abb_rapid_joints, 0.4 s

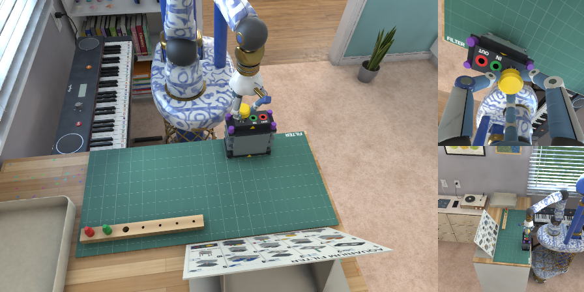R joints 9 -4 38 116 2 66 124, 348 165 206, 0 0 -100, -11 -99 0, 37, tips 0 -27 146, 23 13 146, -23 13 146. Torso joints 515. Base. Camera 959 6 873, -59 9 -81, 12 99 2
MoveAbsJ [9.2,-3.6,37.7,116.4,2.2,66.2,123.5], vmax, fine, tool0;
g_MoveTo 37.5;
Set_thumb [0.0,-27.4,146.2];
Set_index [23.0,12.7,146.2];
Set_middle [-23.1,13.1,145.9];
Set_torso [515.1];
Set_base [0.0,0.0,0.0];

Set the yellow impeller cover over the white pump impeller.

MoveAbsJ [9.2,-3.5,37.6,116.9,2.1,65.5,123.5], vmax, fine, tool0;
g_MoveTo 22.6;
Set_thumb [0.0,-18.4,142.7];
Set_index [11.6,7.1,141.2];
Set_middle [-13.2,6.5,141.9];
Set_base [-0.1,0.1,0.0];
